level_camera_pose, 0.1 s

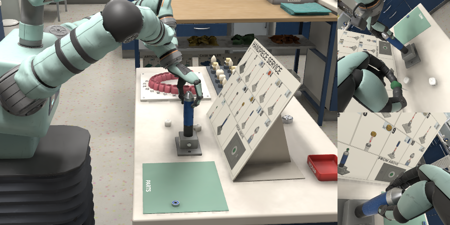R 57 500 1205, 0 100 -1, 82 0 -58, 23, tips 14 21 104, 20 56 105, 5 57 105. L 2 458 1413, 0 100 0, -40 1 92, 4, tips 14 -27 90, 16 -48 92, 5 -38 54. Base. Camera 642, 0 40 91, 100 0 0
R514625551500600499582500442023t500500500i500500500m500500500 L500614603500600500460501592004t500500500i500500500m500500500 B500500500

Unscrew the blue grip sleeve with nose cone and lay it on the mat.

R514625551500600500599500488008t497513496i499495499m500497499 L500614603500600500460500592000t500497499i500504498
